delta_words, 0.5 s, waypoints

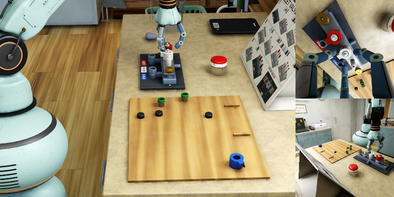R 62 724 1651, 0 100 0, 50 0 -87, 51, tips 0 -33 146, 29 17 147, -29 17 147. Base. Camera 1697, -1 50 87, 100 2 0

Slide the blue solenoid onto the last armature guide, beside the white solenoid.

R right 7 up 27 near 25 open 11t500494500i505503500m495503500 B501500500
